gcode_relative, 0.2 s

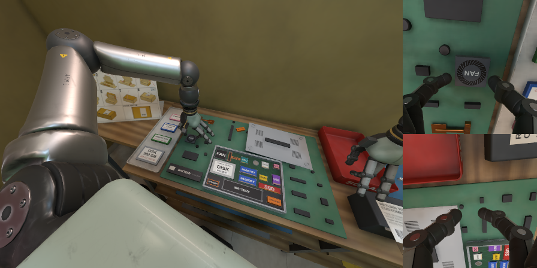R 577 -293 136, 0 0 -100, -98 -20 0, 21, tips 0 -20 145, 23 102 129, 0 19 147, -23 102 129. L 482 307 53, 0 2 -100, -22 98 2, 49, tips 0 34 145, 23 -103 129, 0 -32 146, -23 -102 129. Base. Head 30 48. Camera 123 40 551, 58 34 -74, 50 -86 0

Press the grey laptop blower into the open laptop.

T1 G91 G1 X0.0 Y0.0 Z0.0 A0.0 B0.0 C0.0 S21.4
T2 G91 G1 X0.6 Y0.7 Z-8.0 A0.0 B0.0 C0.0 S43.4
T2 M100 (thumb) 0.0 0.0 0.1
T2 M100 (middle) 0.0 1.1 0.0
